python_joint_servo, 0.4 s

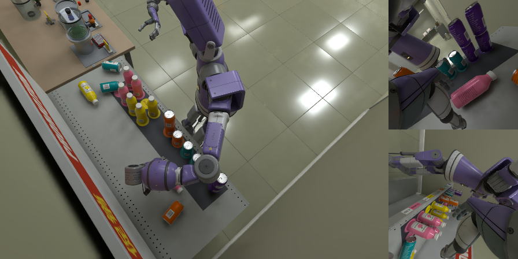R joints 66 113 -86 100 -6 82 -15, 253 -395 220, 75 56 -36, -60 80 0, 77, tips 15 1 124, 21 93 126, 4 93 126, -12 94 121. L joints 89 71 -92 87 -66 102 43, 327 378 101, 5 -5 -100, 89 46 2, 78, tips 15 0 125, 21 -94 126, 4 -93 126, -13 -93 121. Torso joints 532. Base. Camera 303 682 1214, -16 -40 -90, -97 23 7
right.servo_j([1.145, 1.971, -1.500, 1.747, -0.104, 1.432, -0.262])
right.gripper.move(0.077)
right.move_thumb(0.015, 0.001, 0.124)
right.move_index(0.021, 0.093, 0.126)
right.move_middle(0.004, 0.093, 0.126)
right.move_ring(-0.012, 0.094, 0.121)
left.servo_j([1.554, 1.233, -1.612, 1.527, -1.148, 1.775, 0.753])
left.gripper.move(0.078)
left.move_thumb(0.015, 0.000, 0.125)
left.move_index(0.021, -0.094, 0.126)
left.move_middle(0.004, -0.093, 0.126)
left.move_ring(-0.013, -0.093, 0.121)
torso.move(0.532)
base.move(0.000, 0.000, 0.000)

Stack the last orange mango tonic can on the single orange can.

right.gripper.move(0.078)
right.move_thumb(0.014, 0.000, 0.124)
right.move_index(0.021, 0.093, 0.125)
right.move_middle(0.004, 0.094, 0.126)
right.move_ring(-0.012, 0.094, 0.122)
left.servo_j([1.576, 1.291, -1.617, 1.591, -1.364, 1.848, 0.487])
left.gripper.move(0.079)
left.move_thumb(0.016, 0.001, 0.125)
left.move_index(0.021, -0.094, 0.125)
left.move_middle(0.004, -0.094, 0.126)
left.move_ring(-0.013, -0.094, 0.121)
